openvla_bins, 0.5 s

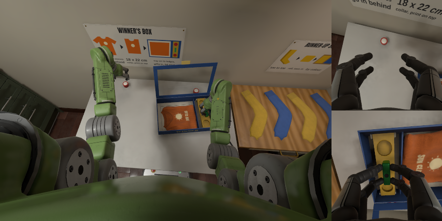R 260 7 857, 0 44 90, -100 3 -2, 13, tips 18 -15 145, 18 14 145, -18 14 145, -18 -14 145. L -279 -204 818, -5 8 100, 99 -12 6, 64, tips 18 40 147, 18 -40 146, -18 -40 147, -18 40 147. Base. Camera 871, 0 -44 -90

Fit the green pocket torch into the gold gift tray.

130 121 147 127 125 122 0 128 128 128 128 128 128 128 128 128 128 128 128 128 128 128 128 128 128 131 128 128 128 128 128 128 128 128 128 128 128 128 128 128 128
